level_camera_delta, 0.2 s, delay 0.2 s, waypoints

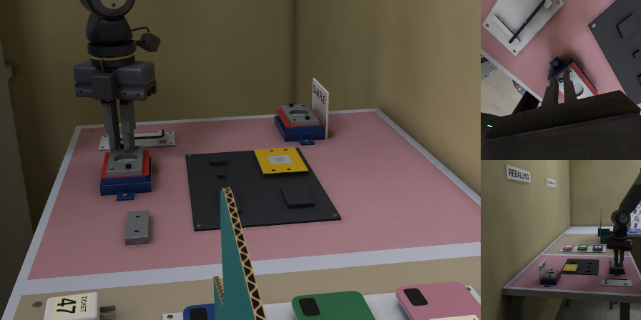R -189 319 881, 1 100 0, 96 -1 -27, 13. Camera 368, -1 37 93, 100 2 0

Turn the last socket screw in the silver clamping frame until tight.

R500500500500390500500
